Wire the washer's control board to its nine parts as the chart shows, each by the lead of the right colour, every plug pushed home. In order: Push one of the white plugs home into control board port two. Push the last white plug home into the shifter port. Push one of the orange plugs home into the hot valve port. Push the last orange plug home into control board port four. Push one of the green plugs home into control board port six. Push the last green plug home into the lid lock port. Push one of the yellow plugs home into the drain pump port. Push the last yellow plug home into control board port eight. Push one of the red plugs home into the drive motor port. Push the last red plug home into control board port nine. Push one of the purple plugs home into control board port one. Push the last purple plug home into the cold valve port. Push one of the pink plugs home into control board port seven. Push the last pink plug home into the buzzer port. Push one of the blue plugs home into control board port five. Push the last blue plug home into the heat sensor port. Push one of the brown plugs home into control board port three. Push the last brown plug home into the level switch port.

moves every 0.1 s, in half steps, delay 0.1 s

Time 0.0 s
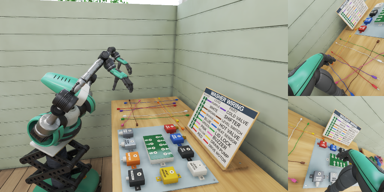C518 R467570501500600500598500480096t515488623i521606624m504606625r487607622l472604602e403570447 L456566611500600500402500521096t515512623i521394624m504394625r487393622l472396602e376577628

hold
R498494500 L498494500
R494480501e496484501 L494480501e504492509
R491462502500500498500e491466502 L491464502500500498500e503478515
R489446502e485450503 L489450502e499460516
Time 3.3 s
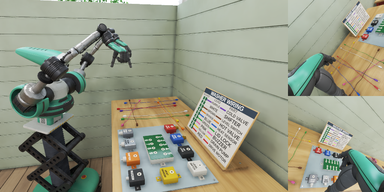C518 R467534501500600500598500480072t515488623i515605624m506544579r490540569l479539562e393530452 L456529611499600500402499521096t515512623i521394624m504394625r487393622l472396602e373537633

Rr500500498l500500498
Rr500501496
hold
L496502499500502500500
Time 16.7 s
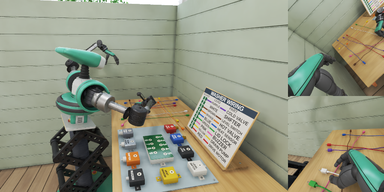C518 R472636561431571488483500599015t515525625i515568625m506544575r490540566l478539559e492597462 L420552663500600500400500499096t515512623i521394624m504394625r487393622l472396602e333551639

R459516500500494500500
R457520499500494500500
R461522500500496500500
R471522500
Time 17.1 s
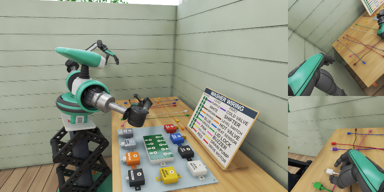C518 R464640561431571485479500598015t515525625i515568625m506544575r490540566l478539559e492599462 L420552663500600500400500499096t515512623i521394624m504394625r487393622l472396602e333551639

R482522498
R490516498
R494510499
hold
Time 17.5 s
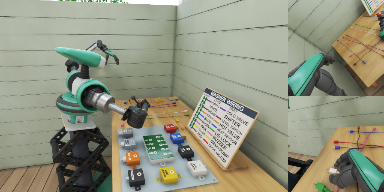C518 R461643561431571486479500598015t517525625i515568625m506544575r490540566l478539559e491600462 L420552663500600500400500499096t515512623i521394624m504394625r487393622l472396602e333551639

hold
R498504498t498506500i500496501
R501504496500502500500
R501502494t498507499i500496500
R501504494498502500500t499506499i501492499
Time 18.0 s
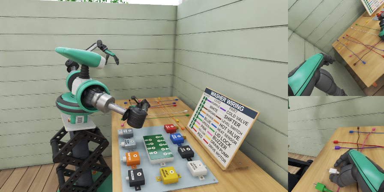C518 R461643560431571486480499598010t516530625i515566626m506544575r490540566l478539559e491600461 L420552663500600500400500499096t515512623i521394624m504394625r487393622l472396602e333551639

Rt499506499i500492499
Rt499504500
Rt499504500i500495500
Rt500504498i501494498m500500499r500500499
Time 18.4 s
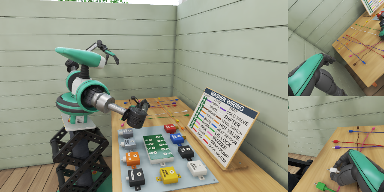C518 R461643560431571486481500598003t516534625i516560626m506544575r490540566l478539559e491600461 L420552663500600500400500499096t515512623i521394624m504394625r487393622l472396602e333551639

Rt500510496i502488496m500500497r500500497l501501498
Rt501516494i503483493
Ri502485494m500500497r500500497l501501497
R500498498t500516495i502484494m500500497r500500497
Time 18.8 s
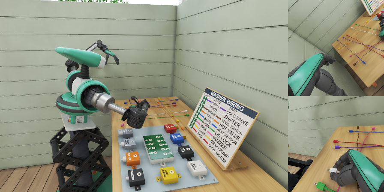C518 R461643560431571486481500598002t517534624i516558625m507544572r490540564l479540557e491600461 L420552663500600500400500499096t515512623i521394624m504394625r487393622l472396602e333551639

R500494500i502485494m500500497r500500497l500500498
R504486501t500514496i502487496m500500497r500500497l500500498
R508476502500502502500t500508498i501492498m500500497r500500497l500500498
R515466505499504504500t500506498i501494498m500500497l500501498
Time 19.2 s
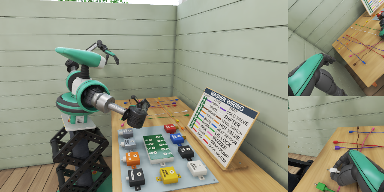C518 R462641560431571486481500598002t515535624i516559626m507544568r490540560l479540554e491599460 L420552663500600500400500499096t515512623i521394624m504394625r487393622l472396602e333551639

R525456507501506504500i501493497m500500497r500501497l500501498e505482503
R536444512501508506500m500500497l500501498
R546432514498510508500t501507498i501493498
R554422517498512510500
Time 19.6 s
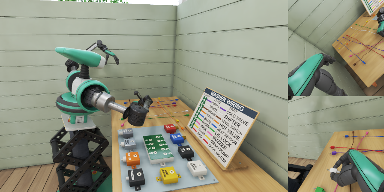C518 R468630562427568490486500599003t515534624i516559625m507544565r490541557l478541552e492596461 L420552663500600500400500499096t515512623i521394624m504394625r487393622l472396602e333551639

R563412521500514512500r499502499
R573404523499516514500
R581398525499516514500e516470530
R585396526501518515500m500501499e517464534
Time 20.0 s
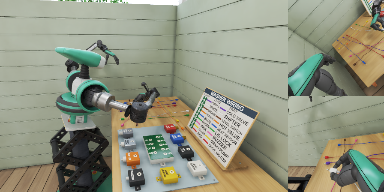C518 R483611567421561497497500600003t516534624i516559625m507544564r490543557l478541552e495592466 L420552663500600500400500499096t515512623i521394624m504394625r487393622l472396602e333551639

R585396526501518515500t501508498
R585398526501520516500t501510497i501491497l500501499
R585398526501520516500t502512497i502489496
R585398526503520517500t501509498i501490497m500500499r500501499
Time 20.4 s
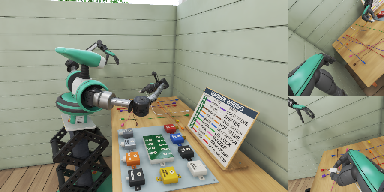C518 R500590573415552509510500599002t516534624i516559625m507545563r490543557l478542551e498585474 L420552663500600500400500499096t515512623i521394624m504394625r487393622l472396602e333551639

R583396525503522517500t501511497i502489496
R581398523504526519500t501513496i502487496e507456546
R579398522506528522500t501515495i502486495e502466547
R578398520509532524500t502516494i503484494
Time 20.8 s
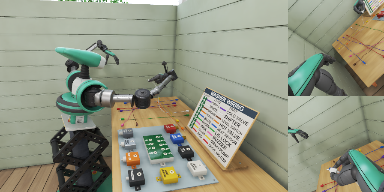C518 R516568579412540524527500596002t516534624i516558625m507545563r490543556l478542551e499578485 L420552663500600500400500499096t515512623i521394624m504394625r487393622l472396602e333551639

R575400522511536525500
R574398519513538527500
R570400518515540528500
R566400518519544528500
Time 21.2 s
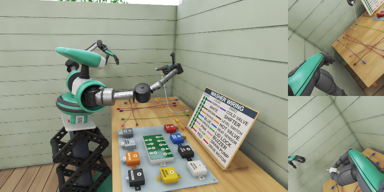C518 R531548584415521549550500587002t516535624i516558626m507545563r490543556l478542551e499572492 L420552663500600500400500499096t515512623i521394624m504394625r487393622l472396602e333551639

R562398517523548529500
R556398514525548528500
R551396510525544526500
R541396510524540521500
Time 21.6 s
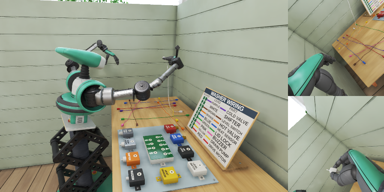C518 R544526588432496574574500568002t516535624i516558626m507545563r490543556l478542551e498569490 L420552663500600500400500499096t515512623i521394624m504394625r487393622l472396602e333551639

R533400509521536517500
R520404500516528509500
R510414490511522506500
R499426475504514501500
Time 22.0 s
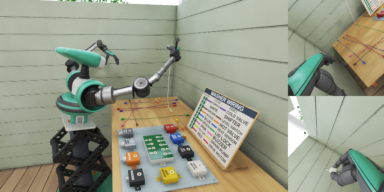C518 R549507589449482584585500552002t516535624i516558626m507545563r490543556l478542551e497563490 L420552663500600500400500499096t515512623i521394624m504394625r487393622l472396602e333551639

R489442463495506497500t501510497i501489496
R479460451487498493500t501506499i500493498
R469480443480492488500
R465500434475486483500t501508498i501492497
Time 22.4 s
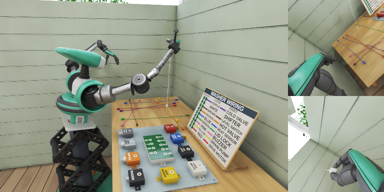C518 R545498580449491585586500552003t516534624i516559626m507545563r490543556l478542551e496557485 L420552663500600500400500499096t515512623i521394624m504394625r487393622l472396602e333551639

R462520425470482479500t501510497i501491497e492482458
R463540421468480479500t502511496i502489496e495488454
R463554421466478477500t501513495i502487495
R467568424467478473500t502514495i503486495
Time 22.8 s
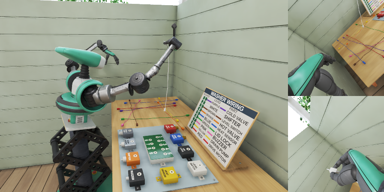C518 R538506564439516577579500562002t517534624i516558625m507545563r490543556l478542551e495555476 L420552663500600500400500499096t515512623i521394624m504394625r487393622l472396602e333551639

R473578425467478471500t502516495i503484494
R479582424469480471500
R481582423469480471500t501516495
R482582419471480472500
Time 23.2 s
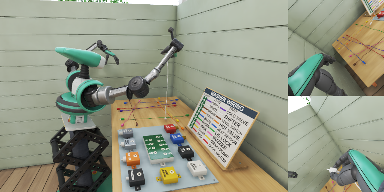C518 R533523548436544563570499572002t517535624i517558625m507545563r490543556l478542551e494559466 L420552663500600500400500499096t515512623i521394624m504394625r487393622l472396602e333551640

R485580413472480470500e486514450
R486578407472480468500
R486572401472480466500
R484568397474480466500
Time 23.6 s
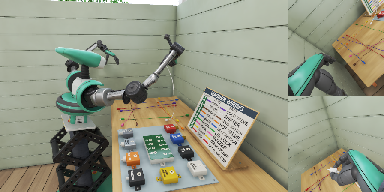C518 R531540529441568545560499580002t517535624i517558625m507545563r490543556l478542551e490563455 L420552663500600500400500499096t515512623i521394624m504394625r487393622l472396602e333551639

R484564389474480466500
R483562384475480464500
R481560382477480463500
R481560384479480463500
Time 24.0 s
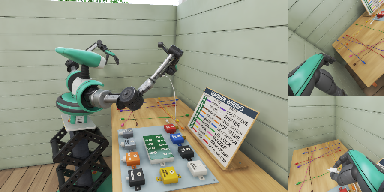C518 R528553505456586525549499587002t517535624i517558625m507545563r490543556l478542551e484568443 L420552663500600500400500499096t515512623i521394624m504394625r487393622l472396602e333551639

R483562386479480463500
R481568392479480461500
R482574400482480460500
R484582411484480460500
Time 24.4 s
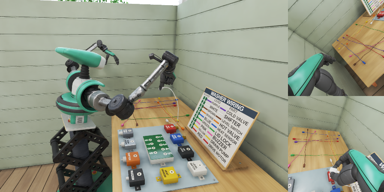C518 R526568483479597509536499593002t517535624i517558625m507545563r490543556l478542551e471574429 L420552663500600500400500499096t515512623i521394624m504394625r487393622l472396602e333551639

R486590421484480460500
R485600432486480458500e401526447
R485608442488480457500e391532453
R489614455490480459500e393534464
